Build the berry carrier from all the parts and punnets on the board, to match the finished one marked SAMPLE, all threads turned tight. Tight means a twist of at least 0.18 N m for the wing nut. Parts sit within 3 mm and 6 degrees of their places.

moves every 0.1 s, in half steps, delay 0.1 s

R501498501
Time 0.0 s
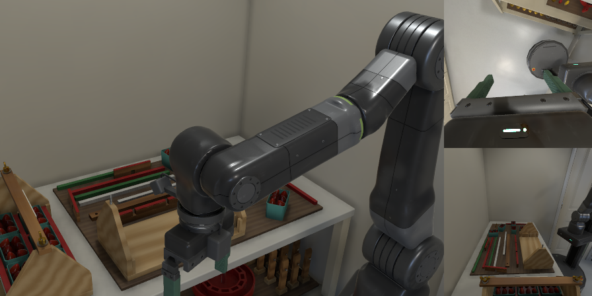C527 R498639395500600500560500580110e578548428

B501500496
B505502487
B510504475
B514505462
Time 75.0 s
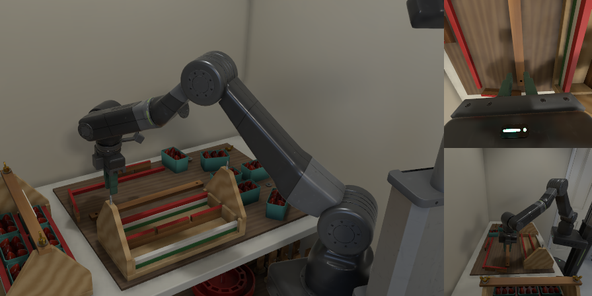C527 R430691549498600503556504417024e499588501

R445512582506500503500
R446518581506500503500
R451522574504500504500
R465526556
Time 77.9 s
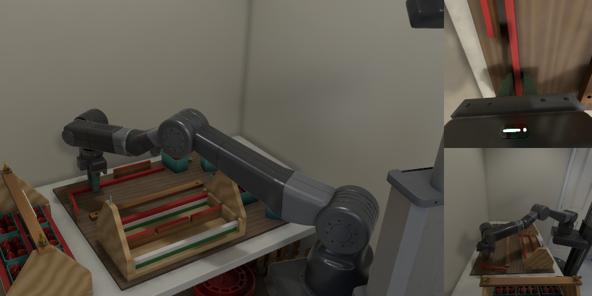C527 R411708577494599508556510418013e486627516

hold
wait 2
R503472497
R506446495
R511432488499500499500
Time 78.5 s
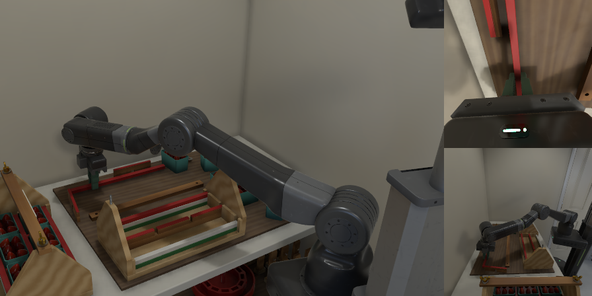C527 R411704577494599509556511418012e486626516

R517434477496500496500
R528434459496500496500
R540434442494500497500
R549434432493500495500
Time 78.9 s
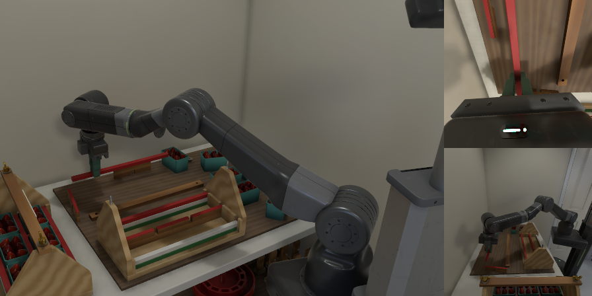C527 R415690570496600506556507417012e489613513

R552440426492500494500
R553442422492500494500
R553444422492500494500
R555446421492500494500
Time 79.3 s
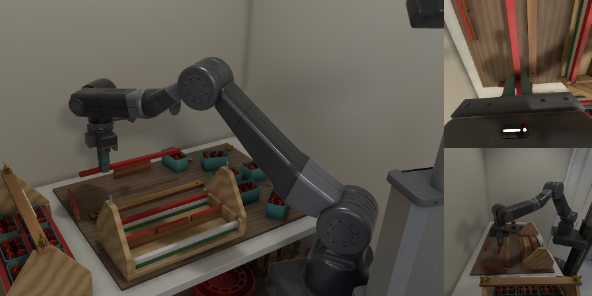C527 R426677554499600501556501417012e498591505

R555450421492500494500
R556450419492500494500
R556452419492500494500
R557456416493500495500
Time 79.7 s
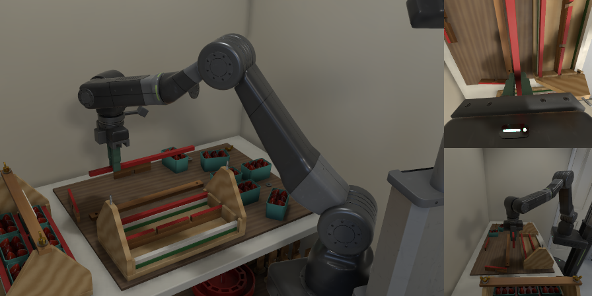C527 R438667537503600495556494417012e509575495

R558458415493500495500
R558462415492500494500
R559466414492500494500
R558472412492500494500
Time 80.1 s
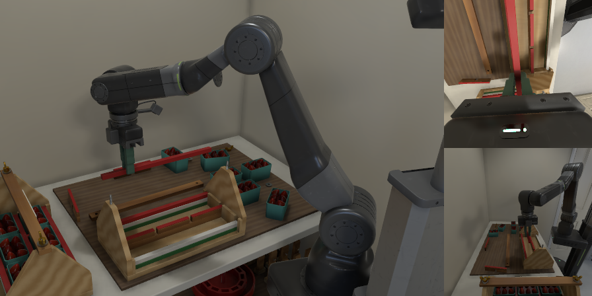C527 R451658518506599490555488418012e521563486

R561480412492500494500
R559498414492500494500
R554516419493500495500
R541542438493500495500
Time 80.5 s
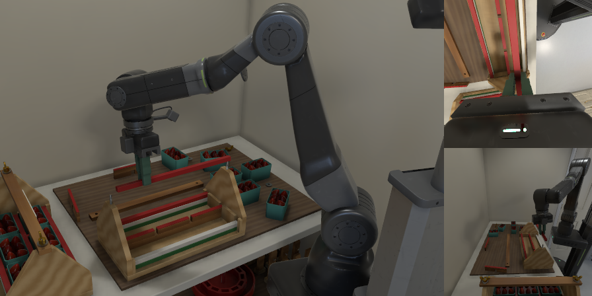C527 R464656499510598484555481418012e533555477

R529564460493500495500
R518582473
R515588478499500499500
R513574485
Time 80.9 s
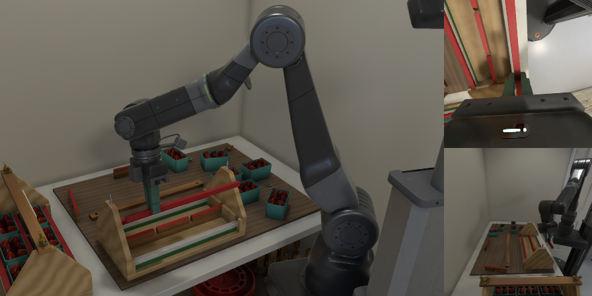C527 R470672490513597481554477419012e531556475

R509550489
R506524495
hold
hold
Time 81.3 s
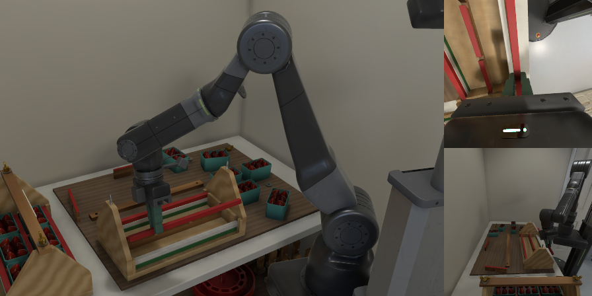C527 R471681488513597481554477419012e525559475

hold
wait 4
R501502501
R501508501497498500500
R501528501
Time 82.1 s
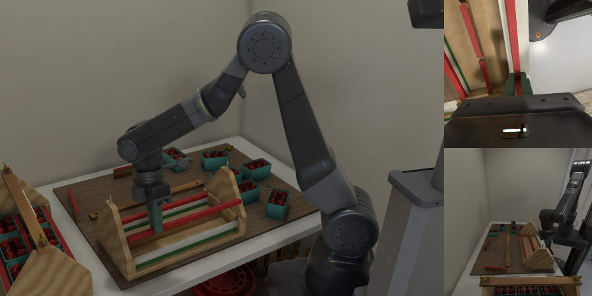C527 R471682489513597480554477419012e525559475

R501546501500500500500
R501550501
R501542501
R498524504
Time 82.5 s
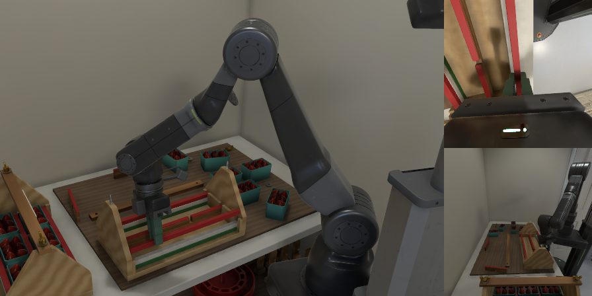C527 R471691489513597480555476420012e519563476

R497510508501500501500
R498506507511500509500
R501508501522500515500
R501510501526500517500
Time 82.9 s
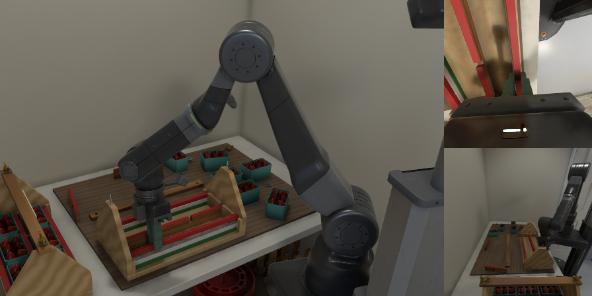C527 R470694490509598485555483419012e517564476

R500510500525500515500
R500510500515500511500
R503508500
R503504500
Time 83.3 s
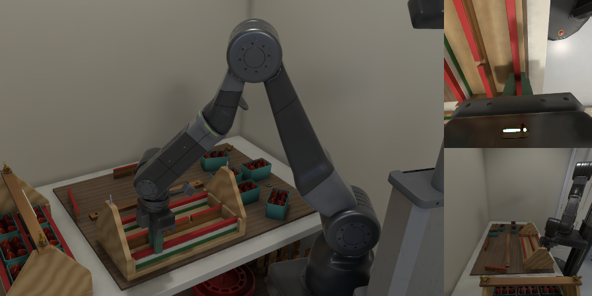C527 R470697490499600499556500417012e520562471

hold
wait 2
R503500500500500500510
R501500501500500500509
hold
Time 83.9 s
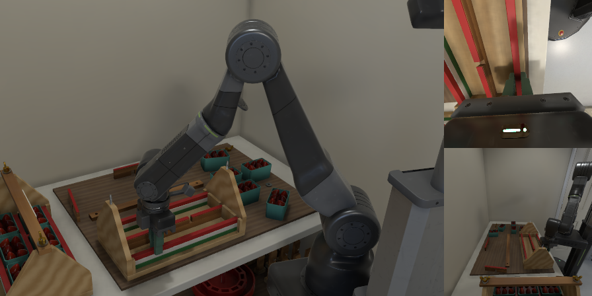C527 R470697490500600499556500417012e519562471

hold
hold
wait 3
R503476500500498500500
R500454503500492500500
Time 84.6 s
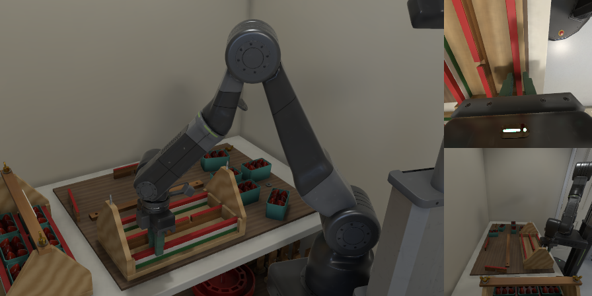C527 R470697490500600499556500417021e519562471

R487444512500482500500
R470446524500472500500
R459456535500468500500
R450468543500466500500
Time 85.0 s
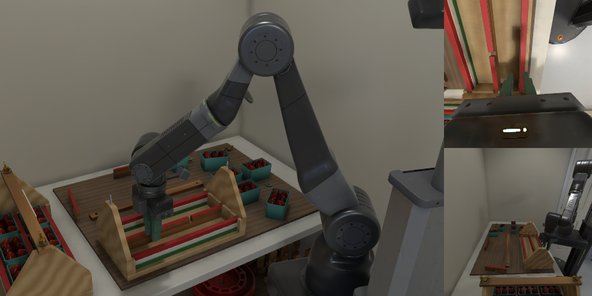C527 R467686493500600499567500425021e525559472

R445478547500464500500
R442486550501464501500
R442492550501466501500
R442494550500466500500
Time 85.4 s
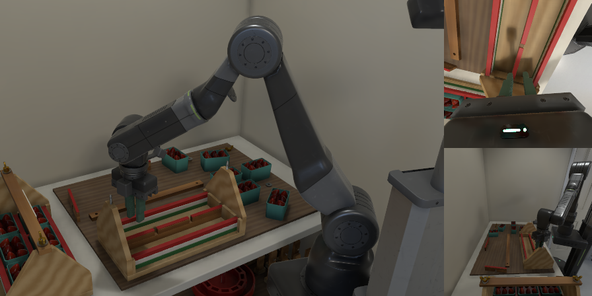C527 R455681503500600500584500446021e520562476

R441498548500466500500
R441500548501466501500
R444504548501466501500
R444506548500464500500
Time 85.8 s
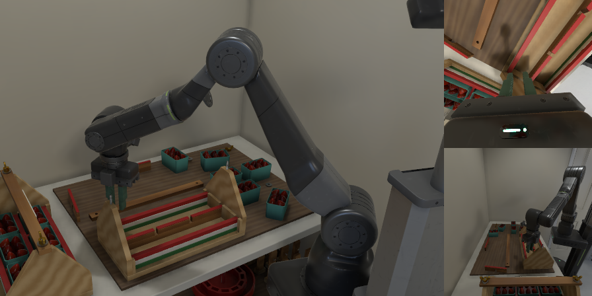C527 R441681513500600500595500470021e511570482

R441508548500464500500
R441508548500466503500
R442510547500466503500
R445512547501466501500
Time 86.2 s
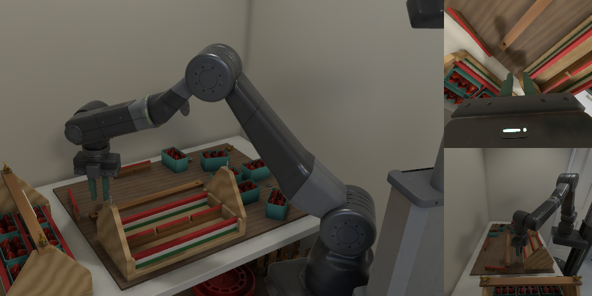C527 R428683524500600499600500497021e501580488

R445516547501466501500
R444520545500466500500
R445524544500466500500
R451528541501468501500
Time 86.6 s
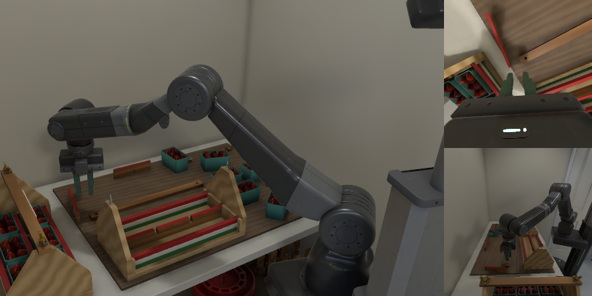C527 R415686535500600499597500524021e491595494

R466526528501474501500
R481522515501482501500
R494512505
R500502500500498500500
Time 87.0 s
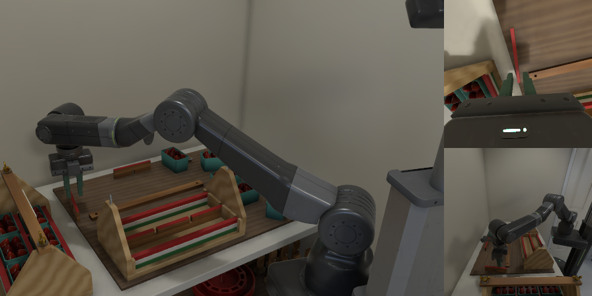C527 R406693542500600500590500543021e485609498

R501498499
hold
R504502499
R503518497
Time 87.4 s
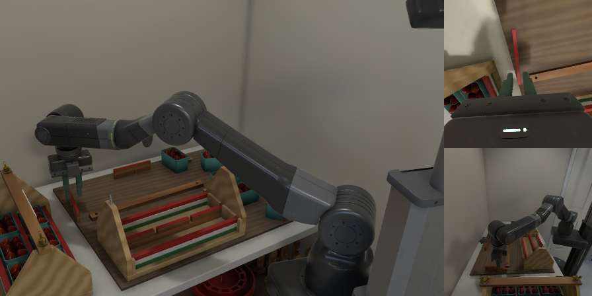C527 R406693542500600500590500543021e484610499

R503534497501500501500
R503538497
R503532497
R501528499
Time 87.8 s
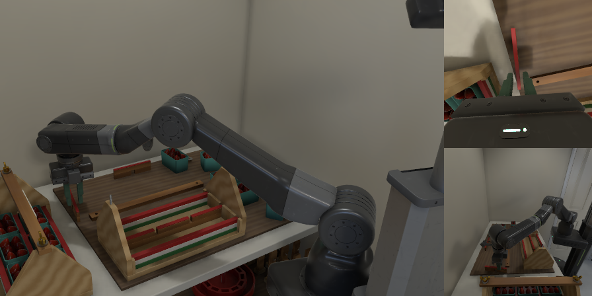C527 R406700542500600500590500543021e484612499

R501524499
R501512499
hold
R504498499
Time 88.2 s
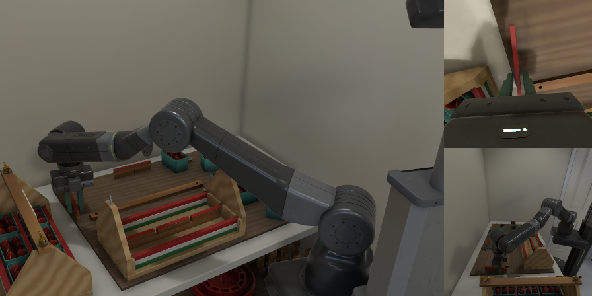C527 R406705542500600500590500543021e483614499

R503498500500500500479
hold
hold
hold
hold
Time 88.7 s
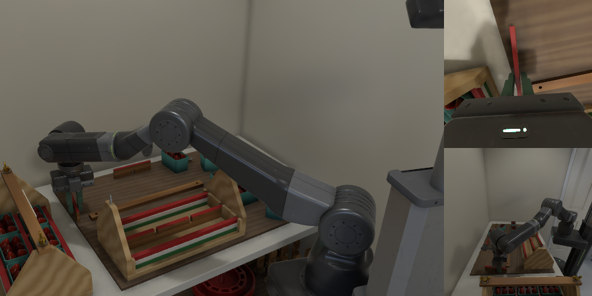C527 R406705542500600500590500543007e483615499

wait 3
R503474497
R504452496
R516444491
R531452483500498500500
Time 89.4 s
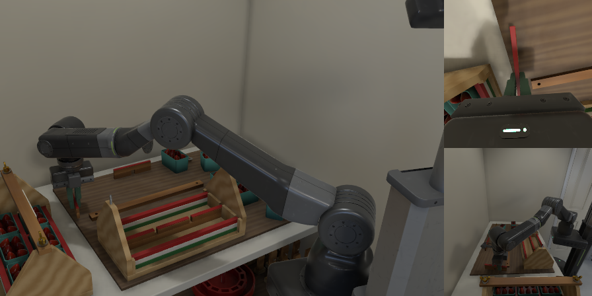C527 R406700541500600500590500543007e484611499

R554456470500496500500
R576460456500494500500
R587464451500494500500
R590472448499494499500
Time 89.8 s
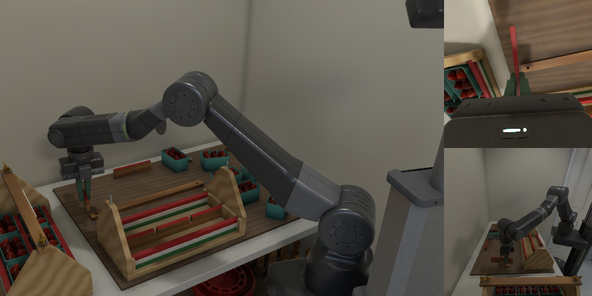C527 R417691535499600500589500546007e492594495

R593478448499494499500
R593480448500494500500
R592482446500494500500
R592486446
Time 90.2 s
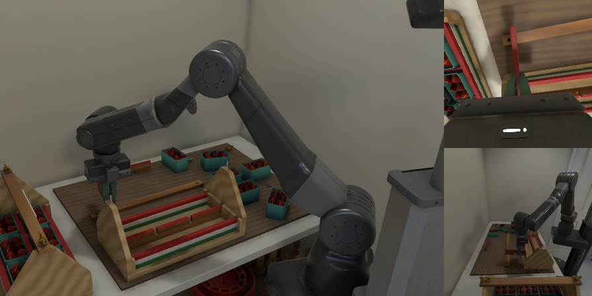C527 R437686524499600500587501550007e506575488

R593490448500496497500
R593494448499494499500
R592502449500494500500
R584510453500494500500
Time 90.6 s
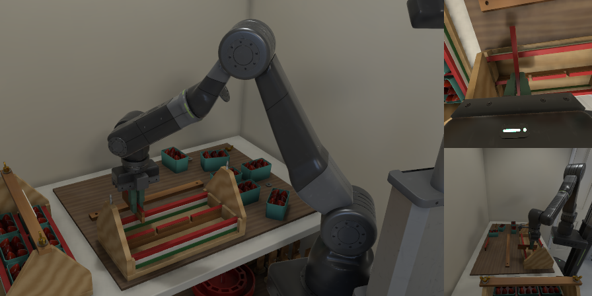C527 R457684512499600500585500553007e519563481

R558518466
R532524482499498499500
R515518492
hold
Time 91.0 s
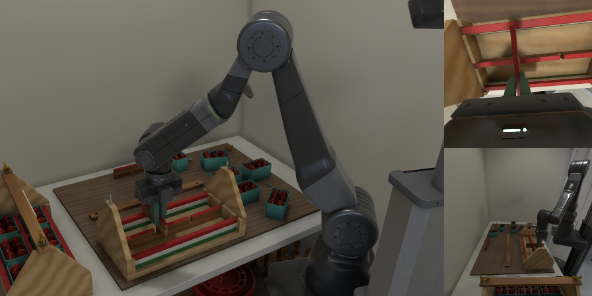C527 R471688505500600500583500556007e525559478

hold
hold
R501500501
hold
hold
